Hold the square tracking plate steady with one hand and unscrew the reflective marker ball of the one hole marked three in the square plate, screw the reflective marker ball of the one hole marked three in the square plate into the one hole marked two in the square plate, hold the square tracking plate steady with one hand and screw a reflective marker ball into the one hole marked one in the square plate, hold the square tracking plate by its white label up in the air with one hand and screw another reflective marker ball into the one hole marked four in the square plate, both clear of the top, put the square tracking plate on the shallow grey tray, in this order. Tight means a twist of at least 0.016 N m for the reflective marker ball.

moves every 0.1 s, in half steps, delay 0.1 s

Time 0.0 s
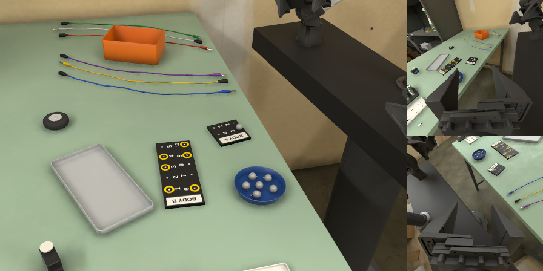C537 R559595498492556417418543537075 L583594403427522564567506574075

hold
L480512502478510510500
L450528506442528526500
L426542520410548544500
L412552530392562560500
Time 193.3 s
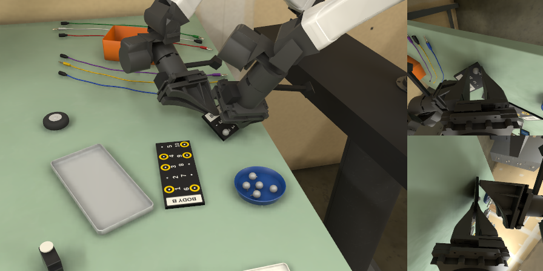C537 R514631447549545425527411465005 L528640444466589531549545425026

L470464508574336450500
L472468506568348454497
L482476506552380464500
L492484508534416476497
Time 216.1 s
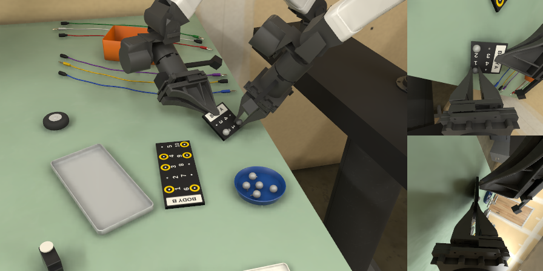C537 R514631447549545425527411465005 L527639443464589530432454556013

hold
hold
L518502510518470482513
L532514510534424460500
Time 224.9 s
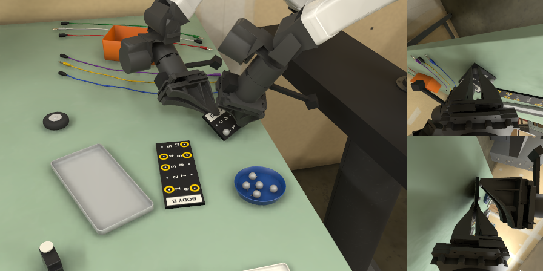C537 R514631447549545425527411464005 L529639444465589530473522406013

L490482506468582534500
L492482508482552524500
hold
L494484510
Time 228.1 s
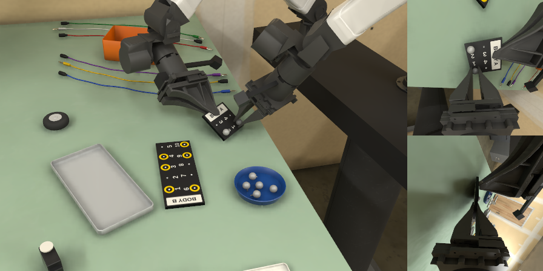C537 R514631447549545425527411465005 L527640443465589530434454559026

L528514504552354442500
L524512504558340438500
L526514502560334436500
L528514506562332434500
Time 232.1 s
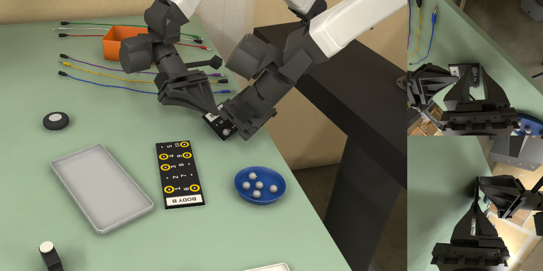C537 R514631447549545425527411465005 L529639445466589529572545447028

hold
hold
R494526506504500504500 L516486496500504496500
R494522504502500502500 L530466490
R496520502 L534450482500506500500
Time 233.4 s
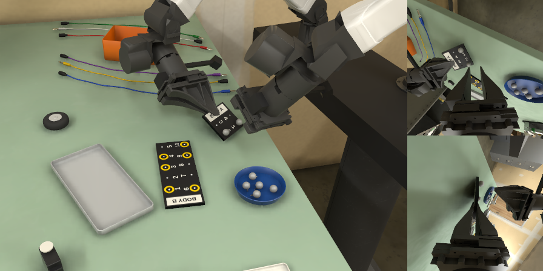C537 R514631447549544425527410465005 L532632423451583527535547419022

R500374504 L471468356420584580497
R492372498494500510500 L471468358418576574500
R490390496492500512500 L475474368420566566500
R494424498 L480492396436550550500
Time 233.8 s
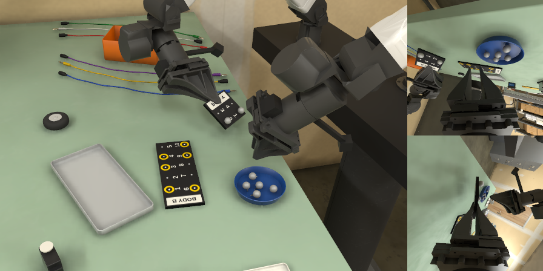C537 R514619447548546425528411464005 L531630402434573519494521402019

L488510428454536534500
L496526464476522518500
L502538490492510506500
L504538504500506498500
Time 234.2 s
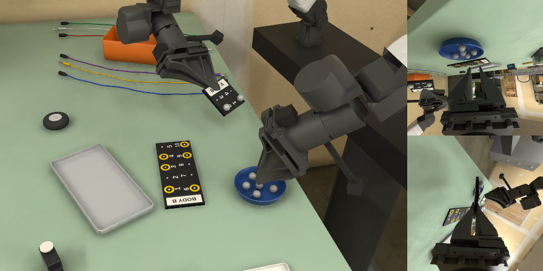C537 R514615447548546425529411464005 L531632391427567514478498402019

hold
hold
L504512504502502500500
R496476500496500506500
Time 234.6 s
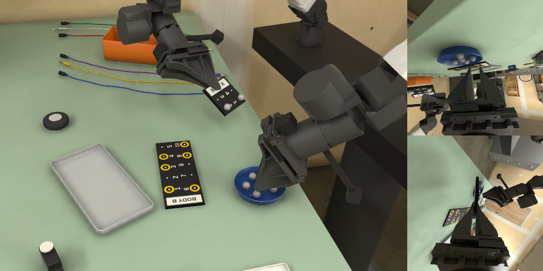C537 R514615447548546425528411464005 L531635391427567515478498403019

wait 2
L504522512504502498500
L504530520506502498500
L508538522508502496500
L512542522508502494500
hold
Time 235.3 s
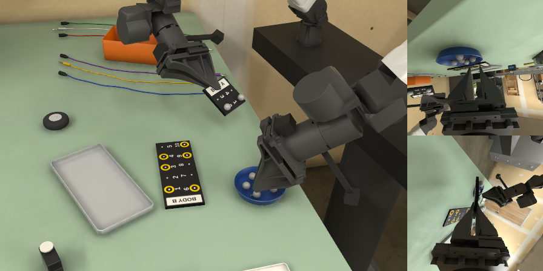C537 R514615447548546425528411464005 L531637392428567516478499403019

L506522516
hold
hold
L502518502502502500500
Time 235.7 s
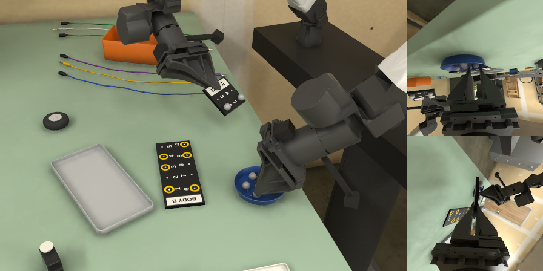C537 R514615447548546425528411464005 L531639392428568516478500403019

L502524494498502500500
L504530492
L506532492498502498500
hold
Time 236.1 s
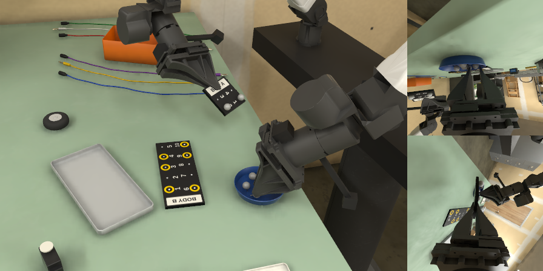C537 R514615447548546425528411464005 L531641392428568516478499403019

hold
hold
hold
L506516498500502498495
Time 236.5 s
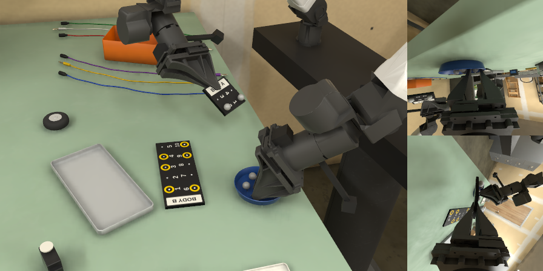C537 R514615447548546425528411464005 L531641391428567516478499403019

hold
L508516498500502498495
L508516498500502498495
hold
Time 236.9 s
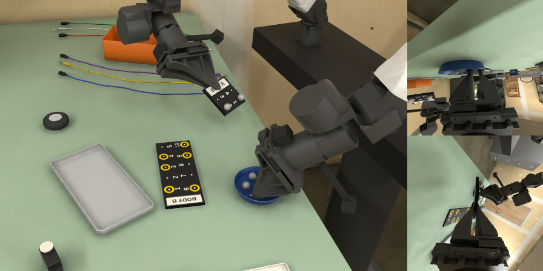C537 R514615447548546425528411464005 L531641391428567516477498403012

L508516498500502498496
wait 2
L508480500
L508448502
L502428502500502500500
L492414500500502506500
L482426498
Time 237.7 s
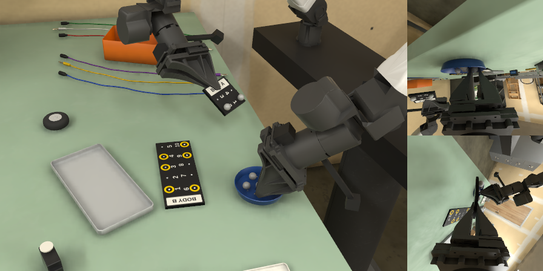C537 R514615447548546425528411464005 L532637391429569516477499403012

hold
hold
hold
L512492552536480474500
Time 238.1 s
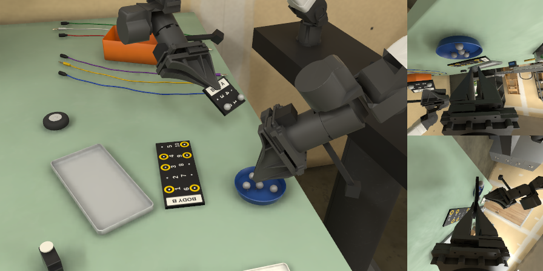C537 R514615447548546425528411464005 L530631391427566516477498403012

L518488600572460452500
L515472634594440436500
L513464650604432426500
L519466646600426418500
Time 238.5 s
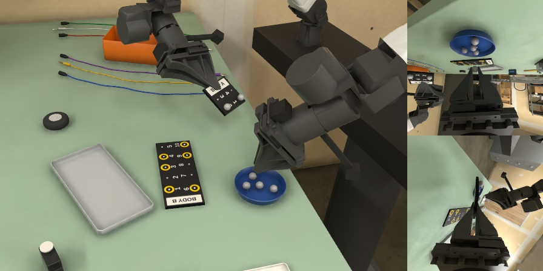C537 R514615447548546425528411464005 L529627401433571523492524403012

L523470638594424412500
L521470632586422408500
L517468630580420406500
L511468626572418404500
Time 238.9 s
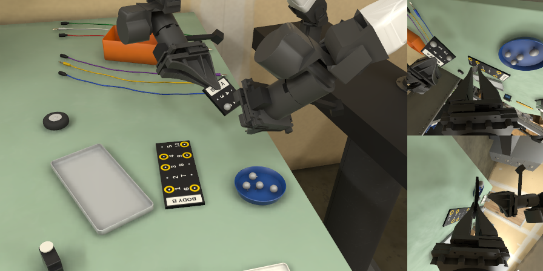C537 R514615447548546425529411464005 L529621420449578536533556424012

L509468624564418402500
L506468618556422406500
L502472612546428412500
L498484594536444430500
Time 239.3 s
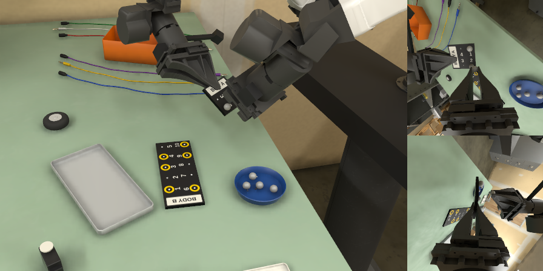C537 R514615447548546425529411464005 L528616437466583545574553458012

L492498572
L486510546514478474500
L480518526508492492500
L482516514504498500500
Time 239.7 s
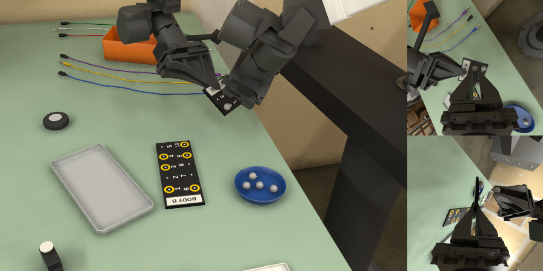C537 R514615447548546425529411464005 L526615447475584549589539477012

L482508510
hold
hold
hold
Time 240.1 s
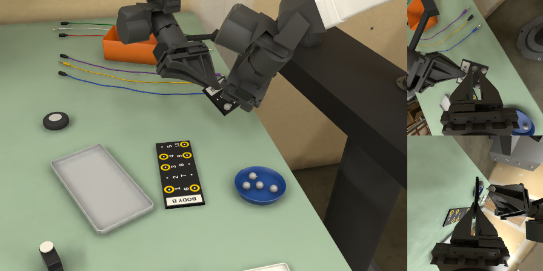C537 R514615447548546425529411464005 L526616447475583549589539478012

hold
L486514506504498504500
L482526504506498506500
L484534500506496506500
L492542496504496502500
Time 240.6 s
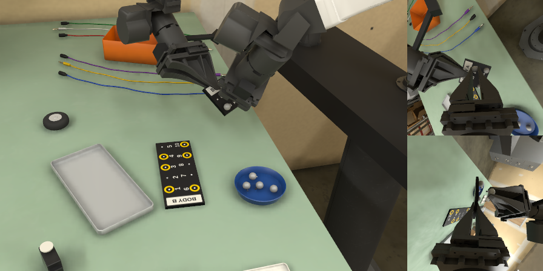C537 R514615447548546425529411464005 L524616447472582550588543479012

L500542496
hold
hold
hold
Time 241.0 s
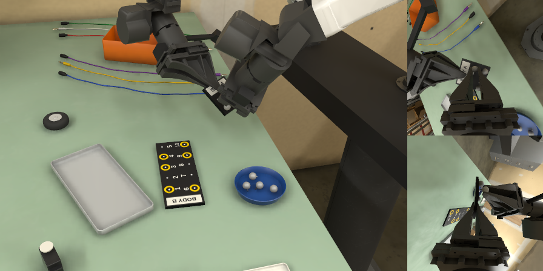C537 R514615447548546425529411464005 L523619447471582550587544479012

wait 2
L508526492498496490500
L514532488494494486500
L516532486
hold
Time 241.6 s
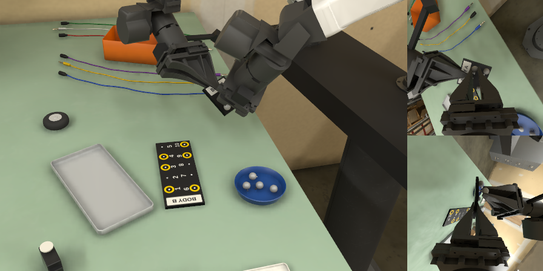C537 R514615447548546425529411464005 L523619447471582550587544479012

hold
hold
hold
hold
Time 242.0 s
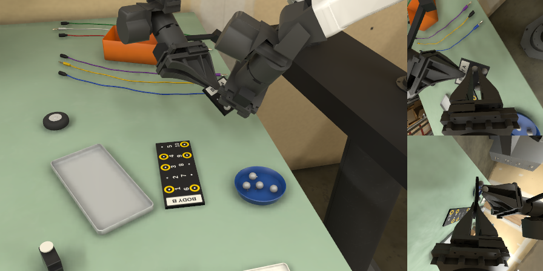C537 R514615447548546425529411464005 L524619447472582549588543480012

L504520496500498494500
L498514500504498496500
L498514500504498498500
hold
L498514500
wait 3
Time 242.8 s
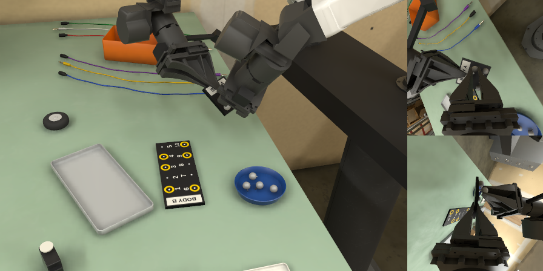C537 R514615447548546425529411464005 L523619447470582549588544480012

L500516506502500496500
L496514512502500498500
L492514514500500500500
L490514514
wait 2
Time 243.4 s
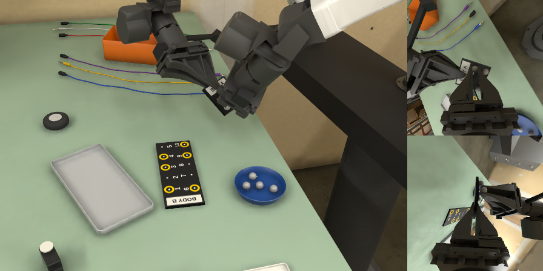C537 R514615447548546425529411464005 L523620448471582549588543480012

hold
L510512506490530506500
L526518502480562512500
L534522492466592522500
L538524484456612528500
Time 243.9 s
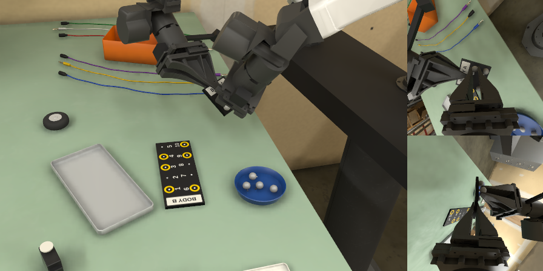C537 R514615447548546425529411464005 L523620448473583549583545468012

L538524478450622532500
L538522476446628532500
L534518474444628532500
L530514476446622530500
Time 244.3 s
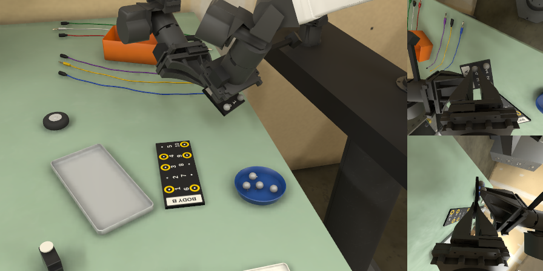C537 R514615447548546425529411464005 L523619448480588543546547425012

L522512484456598526500
L514510494468570518500
L512512496
hold
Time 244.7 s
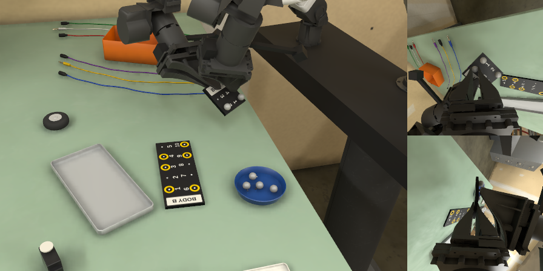C537 R514615447548546426528411463005 L524619448481592534500534406012

hold
L510512496494508496510
L510512496494504496508
hold
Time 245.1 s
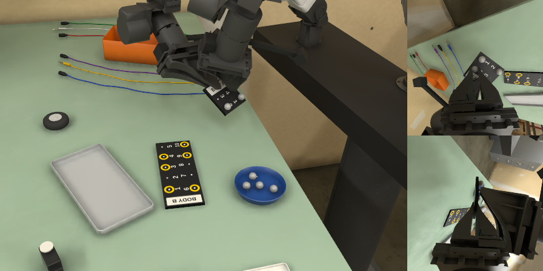C537 R514615447548546426528411463005 L524619447482593533496533406020

hold
hold
hold
L484488508518466500500
L470468514538430500504
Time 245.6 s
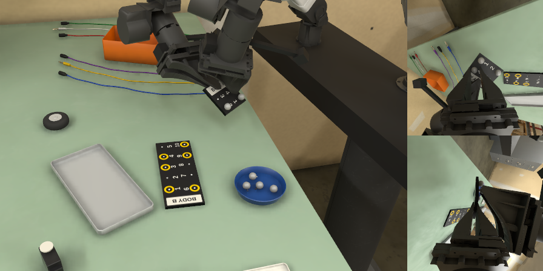C537 R514615447548546426528411463005 L524619447482593533497533406020

L466460512550396492500
R496474496 L468450510556378486500
L466450506556366478500
L466460506554360476497
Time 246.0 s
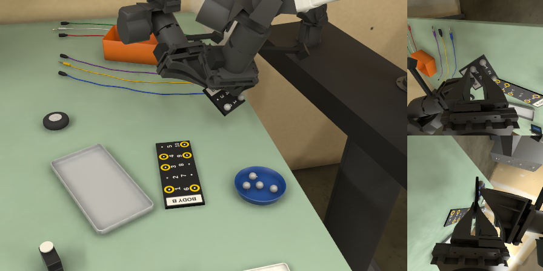C537 R514615448548547426529412463005 L524619446472588538543546422024

L468472512552362472500
L478486516546370470497
L486494514532396476500
L494498512520426482500
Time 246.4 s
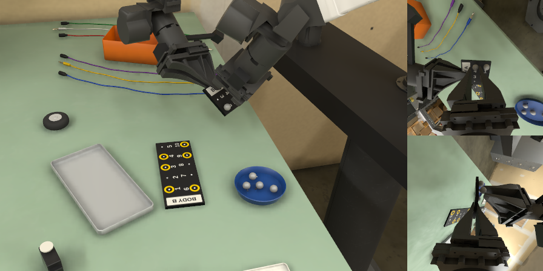C537 R514615448548547426529412463005 L524620447466587536583546468018

L494490512510454492500
L494486508506474500497
L494490502502484502500
L500502498498496502497
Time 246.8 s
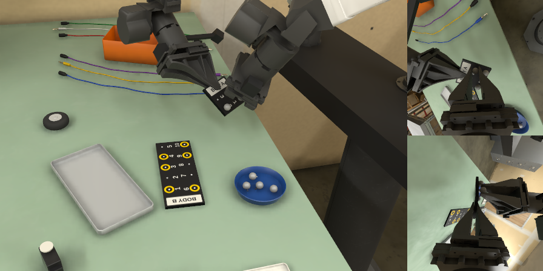C537 R514615448548547426529412463005 L524621449464587534589543486013

L508508496484528508500
L518516492468566518497
L522518488454602530500
L522520484444628538500
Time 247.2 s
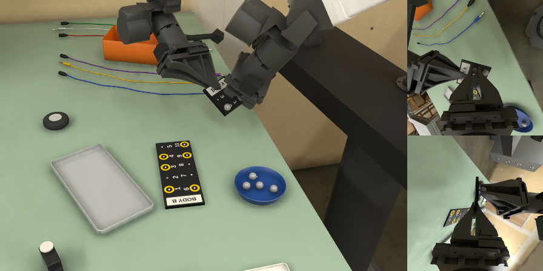C537 R514615447548547426529412463005 L524620449464587533579548461013

L520520482438644542500
L516520480434652546500
L512518478432656548500
L508516478432658550500
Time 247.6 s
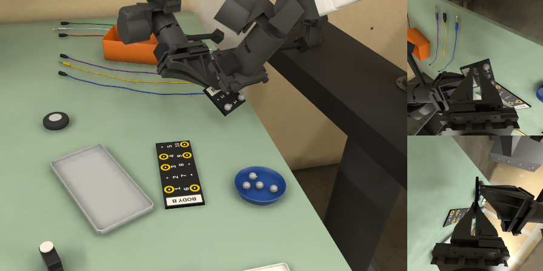C537 R514615447548547426529412463005 L524620448464587533534545417013

L502514480432658552500
L496510480432656554500
L488498484430656560500
L480484488432654564500
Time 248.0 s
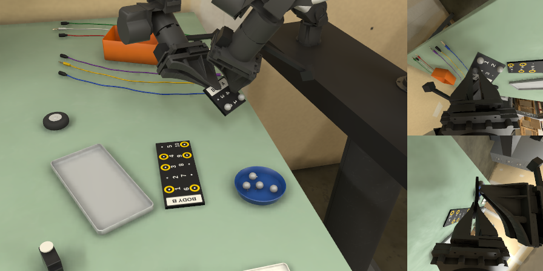C537 R514615447548547426529412463005 L524620447464587533462518409013

L476478492432652566500
L476474496432652568500
L476472500432652568500
L476470504432654568500
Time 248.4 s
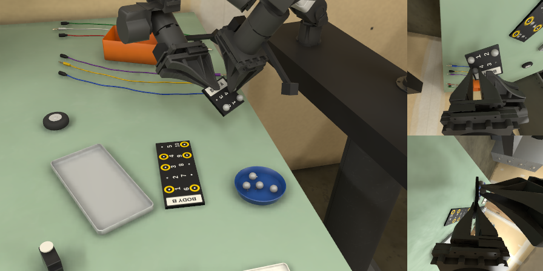C537 R514615448548547426530412463005 L523621447463587533413481454013

L478468508432654568500
L480468510434654568500
L482470514436650566500
L486472514440640562500
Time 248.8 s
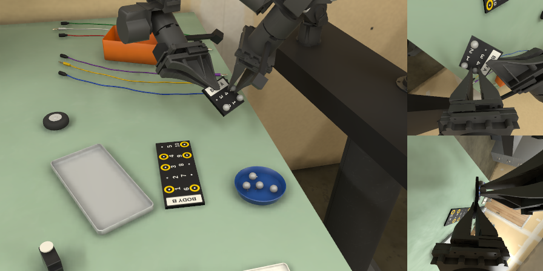C537 R514615448548547426530412463005 L523621447463587533415454525013

R498472496 L492478506454610548500
L498482500472576532500
L500484496
hold
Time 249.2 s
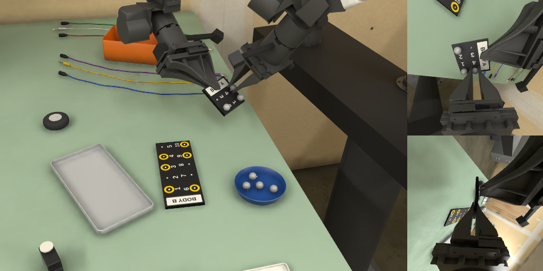C537 R514615448548547426529412463005 L522621447463587532442451565013

L502482500498516508500
hold
hold
L510482498514468490508
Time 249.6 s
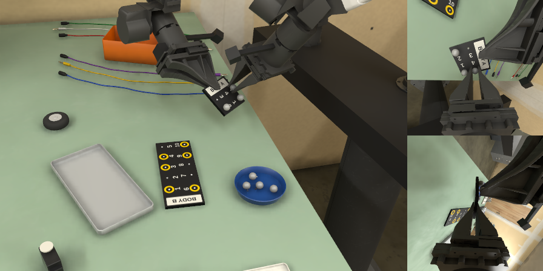C537 R514615448548547426529412463005 L522621447463587533446451569015

L520484496528430476500
L528496496540394458500
L530504494546368446503
L528512494554354438500
